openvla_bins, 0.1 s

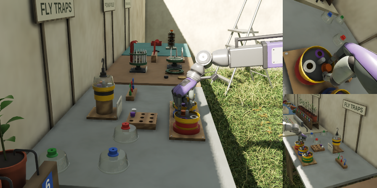R 174 70 1218, 3 94 33, -88 18 -44, 9, tips 15 26 122, 15 67 123, 7 33 70, -7 28 65, -17 30 57. Base. Camera 521, 0 -95 -30

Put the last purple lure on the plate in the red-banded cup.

127 121 126 128 130 128 38 128 129 128 128 128 128 128 129 132 128 128 128 128 128 127 128 128 128
